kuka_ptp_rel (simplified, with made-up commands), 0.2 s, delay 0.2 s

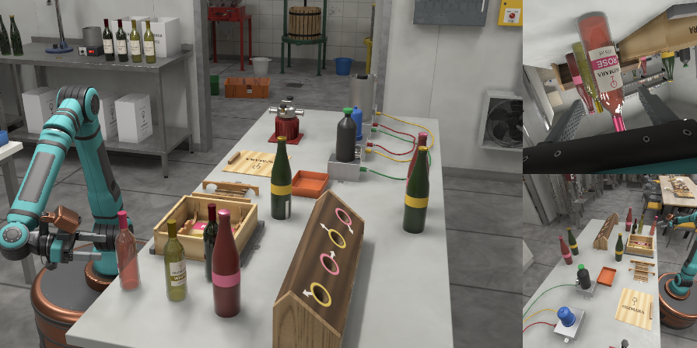R joints 82 9 112 75 97 -122, 355 -543 135, 91 38 -16, -38 92 2, 84. Base. Camera 1142 -1710 938, -24 88 -40, 97 26 0

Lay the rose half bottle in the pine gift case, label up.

; hold
